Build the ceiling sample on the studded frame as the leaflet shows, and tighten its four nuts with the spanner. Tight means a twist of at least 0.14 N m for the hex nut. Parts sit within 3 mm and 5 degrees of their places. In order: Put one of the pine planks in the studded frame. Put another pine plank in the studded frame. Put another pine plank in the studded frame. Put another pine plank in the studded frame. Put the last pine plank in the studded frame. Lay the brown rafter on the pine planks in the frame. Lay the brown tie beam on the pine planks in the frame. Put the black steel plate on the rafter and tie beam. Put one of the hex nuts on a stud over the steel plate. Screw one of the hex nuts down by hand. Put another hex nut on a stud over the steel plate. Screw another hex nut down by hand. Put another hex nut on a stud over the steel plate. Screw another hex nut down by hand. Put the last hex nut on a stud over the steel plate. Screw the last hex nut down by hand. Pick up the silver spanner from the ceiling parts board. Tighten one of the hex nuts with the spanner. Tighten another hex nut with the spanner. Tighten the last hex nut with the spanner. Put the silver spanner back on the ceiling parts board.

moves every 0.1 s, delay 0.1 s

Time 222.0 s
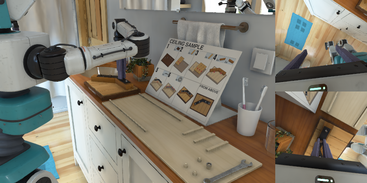C521 R477594543500600500429500429013e500539472 L337557544500600500591500458128e268516528

hold
hold
R500501500500496500500
R500501500500478500500
R500500500500458500500
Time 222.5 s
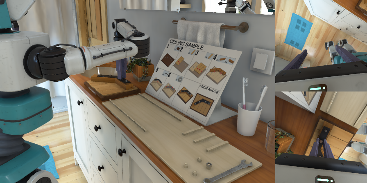C521 R477594543500600500435500424019e500539472 L337557544500600500591500458128e268516528

R500500500500449500500
R500500500500448500500
R500500500500447500500e500498500
R500500500500447500500
R501499500500448500500
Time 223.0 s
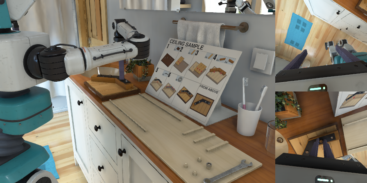C521 R477594543500600500526500403019e500540472 L337557544500600500591500458128e268516528

R501500500500448500500
R500500500500447500500
R499500500500447500500e499498502
R499500500500448500500
R500500500500448500500
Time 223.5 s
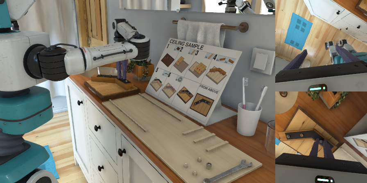C521 R477594543500600500595500470019e500540472 L337557544500600500591500458128e268516528

R501500500500447499500
R500500500500447500500e500500500
R500500500500448500500
R500500500500448500500
R500501500500447500500e500499500
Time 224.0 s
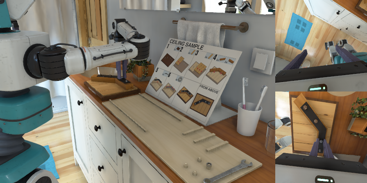C521 R477594543500600500577500564019e500541473 L337557544500600500591500458128e268516528

R500500500500447500500
R500499500500448500500
R500500500500448500500
R500500500500447500500e500500500
R500500500501447500500
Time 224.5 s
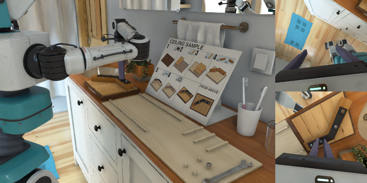C521 R477594543500600500487500599019e500541473 L337557544500600500591500458128e268515528

R500500501501448500500
R500500500500448500500e500498499
R500500500500447500500
R501499500500451500500
R500500500500470500500
